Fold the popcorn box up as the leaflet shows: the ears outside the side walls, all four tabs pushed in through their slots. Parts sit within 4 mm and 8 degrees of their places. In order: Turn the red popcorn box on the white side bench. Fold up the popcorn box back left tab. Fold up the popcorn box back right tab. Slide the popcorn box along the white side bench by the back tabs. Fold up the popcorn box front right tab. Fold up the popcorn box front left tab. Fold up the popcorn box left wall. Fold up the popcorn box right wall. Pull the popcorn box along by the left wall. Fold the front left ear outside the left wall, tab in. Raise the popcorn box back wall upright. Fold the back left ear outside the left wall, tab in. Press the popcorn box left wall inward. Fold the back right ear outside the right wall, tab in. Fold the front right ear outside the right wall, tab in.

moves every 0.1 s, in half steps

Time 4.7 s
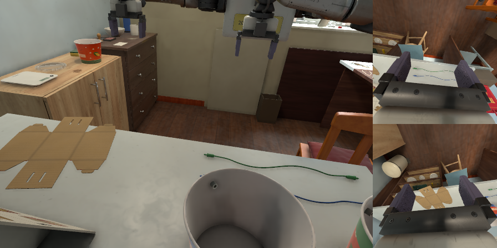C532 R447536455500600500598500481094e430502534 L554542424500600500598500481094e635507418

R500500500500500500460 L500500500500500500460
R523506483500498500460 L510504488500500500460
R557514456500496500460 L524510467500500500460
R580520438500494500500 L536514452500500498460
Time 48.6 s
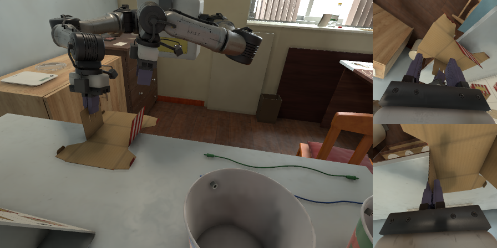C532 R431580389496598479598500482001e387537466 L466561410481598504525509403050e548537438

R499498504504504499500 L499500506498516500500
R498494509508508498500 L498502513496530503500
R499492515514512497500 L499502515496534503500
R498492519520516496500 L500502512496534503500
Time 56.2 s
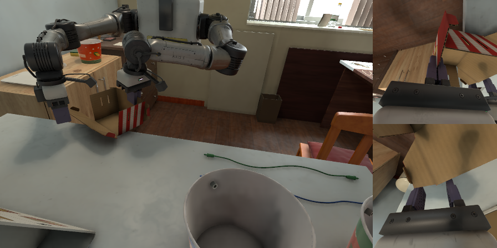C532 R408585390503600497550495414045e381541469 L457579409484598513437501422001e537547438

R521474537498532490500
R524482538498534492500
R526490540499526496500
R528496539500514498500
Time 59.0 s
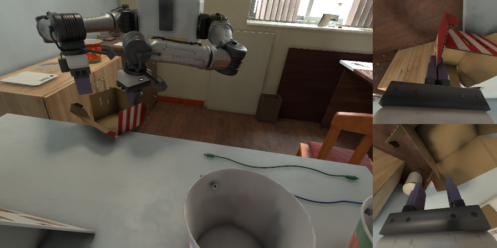C532 R420570406507600494549492413045e370536474 L457580409484598513437500422001e537547438

R443502427505498503500
R440502420503498506500
R449504435501498506500
R463506454501498504500
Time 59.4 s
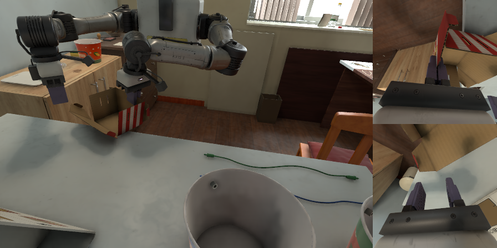C532 R408571389504600498551496414045e380534469 L457579409484598513437500422001e537547438

R476512472500498502500
R489532484500496502500e517506493
R497556494
R500566500
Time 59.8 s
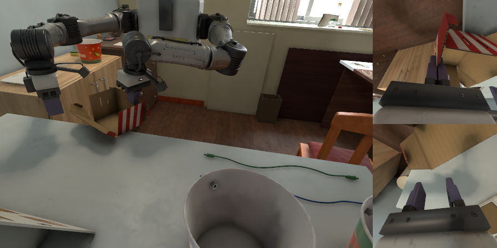C532 R406580387503600498552497415045e385536467 L457580409484598513437500422001e537547438

R503562504500498500500
R508538511
R516512517498502500500
R517488525497514496500
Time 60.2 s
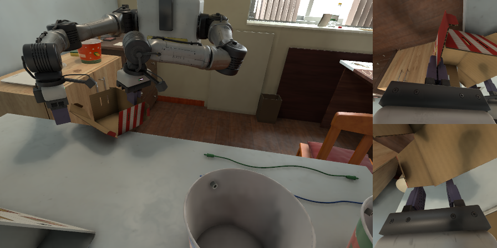C532 R408586389503600497551496414045e383541468 L457580409484598513437500422001e537547438

R518476531497526493500
R519476535497530493500
R522484539499530494500e463492519
R526492540502520498500e472492515
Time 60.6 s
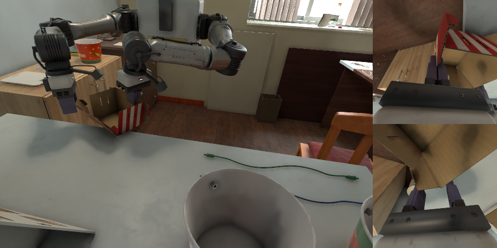C532 R412582397507600494531492405045e374541473 L457580410484598513437500422001e537547438

R528498537502508500500e482502512
R526500532
R523500524
R521500516
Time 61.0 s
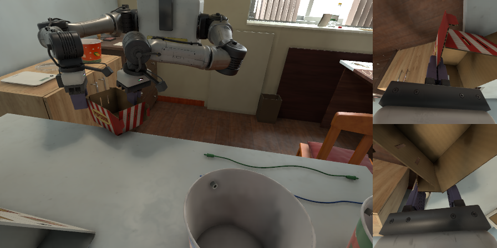C532 R418582404506600494530493405045e370541475 L457580410484598513437500422001e537547438

R522502510
R521502502
R518502497
R509502496500502498500
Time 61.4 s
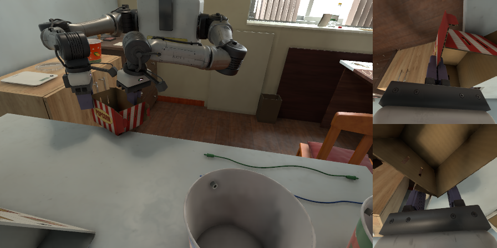C532 R422582404506600495530493405045e372541474 L457580410484598513438500422001e537547438

hold
R500500500500500500500
hold
R500500500
hold
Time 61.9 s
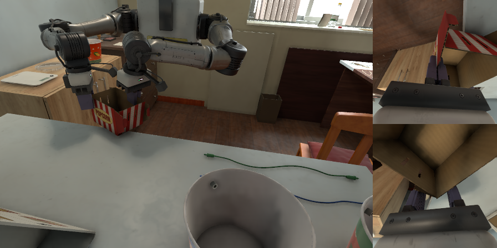C532 R422582404507600495529493405045e372542474 L457580410484598513437500422001e537547438

R500500500
R502500498498500498500
R503500493497500496500
R505500493497500496500
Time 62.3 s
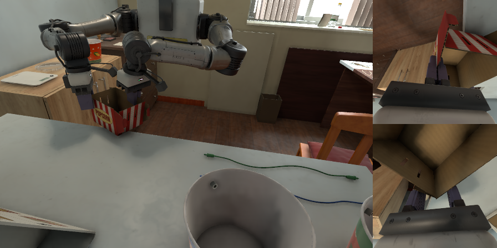C532 R422582404508599493529491405045e372542474 L457580410484598513438500422001e537547438

R509500494497500496500
R509502494497500496500
R507502497497500496500
R506500497
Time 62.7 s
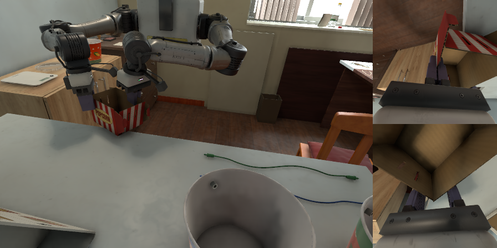C532 R424583402511599492529489405045e373543473 L457580409484598513438500422001e537547438

R507500497
R509500496
hold
hold
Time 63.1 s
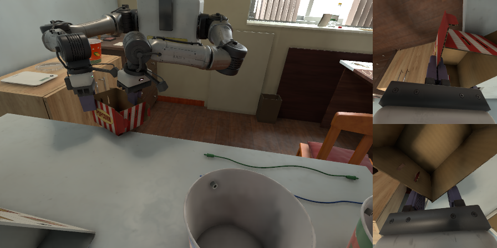C532 R425583402511599492529489405046e374543473 L458580409484598513438500422001e538547438

hold
R504500499
hold
hold
hold
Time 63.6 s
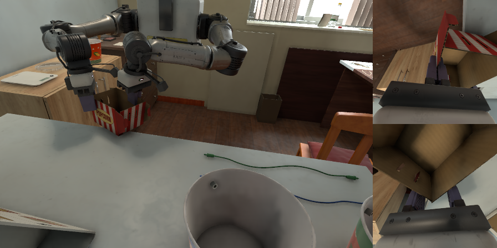C532 R425583402511599492529489405046e374543473 L457580409484598513438500422001e538547438

R490484502501492504500
R481466506503484507500
R478444514502474508500
R480438524499470506500
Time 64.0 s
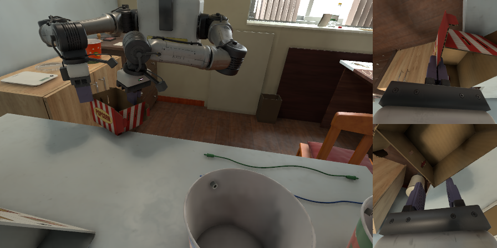C532 R421574404507600494543491410045e373539473 L457580409484598513437500422001e537547438

R489458518501480504500e485472509
hold
R500500500500500500500
hold
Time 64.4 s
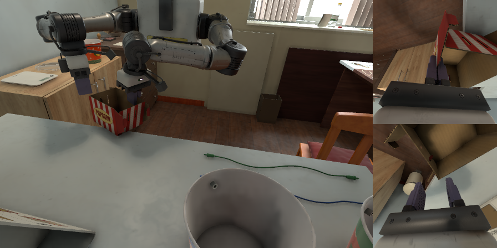C532 R421570406507600495548492413045e371535474 L457580409484598513437500422001e537547438

hold
R509500515500484500500 L502500498500494500500
R519500527500470500500 L503498493500488500500
R519502525500470502500 L503498493500486500500
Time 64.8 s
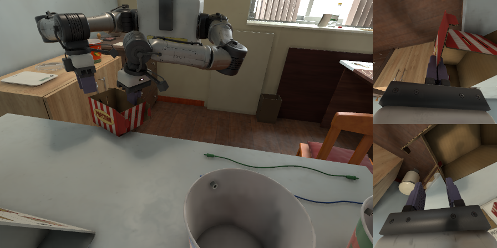C532 R423570409507600495560492420045e370536475 L457579409483598512442500418001e538547438

R513502516500476502500 L501500494500486500500
R508500511498478500500 L501500494500488500500
R506500509498478500500 L501500494500490500500
R506500511500480500500 L501500494500490500500
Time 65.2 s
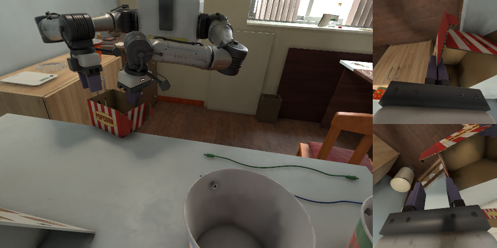C532 R425571412507600496573492432045e369536475 L457579407482598511449500414001e538547438

R506500511500480500500 L501500494502488500500
R504500511500478500500 L501500494502488500500
R502502512500478502500 L501500494500488500500
R500502512500478502500 L501500494500488500500
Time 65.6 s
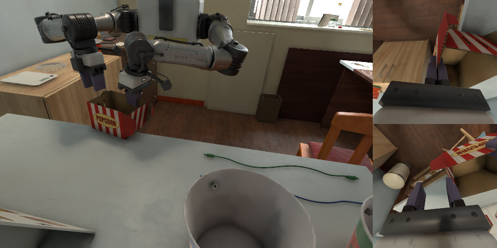C532 R426571414507600497583493445045e368537476 L458579406481598509458500409001e538547439

R500500512500478500500 L501500494500488500500
R498500511500480500500 L501500494500490500500
R496500511500480500500e491492506 L501500494500490500500
R497500515500480500500e491494506 L501500494500490500500
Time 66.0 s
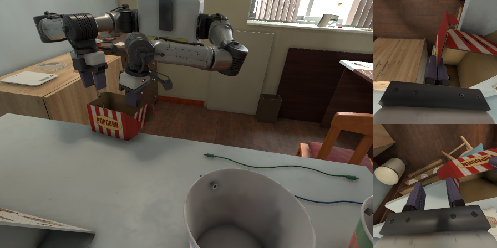C532 R425571417507600498591492459045e367536477 L458579404480598508465500406001e538547439

R495500517498480500500 L501500494500490500500e502494500
R494502513498480502500 L501500494500490500500
R495506507500480502500 L501500494500488500500
R493526487500478500500 L500502490500484500500
